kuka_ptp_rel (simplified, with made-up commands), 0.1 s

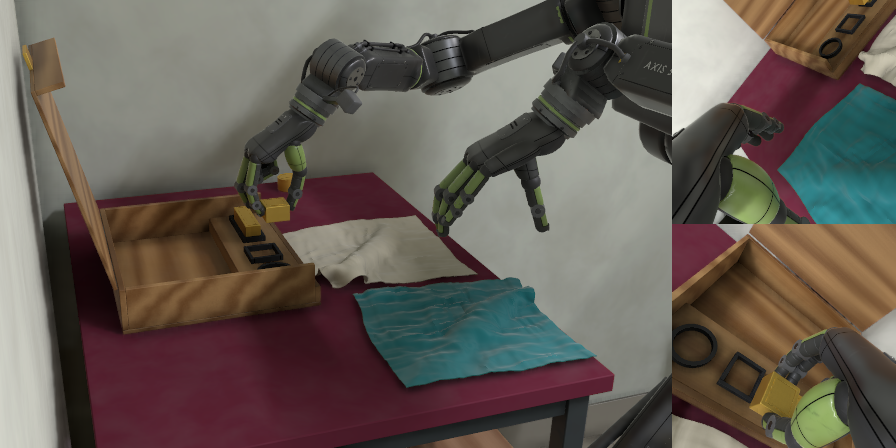R joints 56 37 -55 87 41 -71 38, 604 -201 98, -1 0 -100, 100 7 -1, 31, tips 15 24 124, 23 70 125, 7 70 125, -10 43 56, -22 41 51. L joints 86 49 -90 135 50 -77 73, 404 112 173, 0 0 -100, -96 29 0, 96, tips 15 12 123, 21 -106 124, 4 -106 125, -13 -107 122, -28 -104 102. Torso joints 432. Base. Camera 832 965 546, -25 -89 -37, -96 26 1

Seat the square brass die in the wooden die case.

R: PTP_REL {A1 -0.03, A2 -1.94, A3 -0.52, A4 -2.56, A5 -0.99, A6 1.17, A7 -0.07}
R: GRIP(16.2)
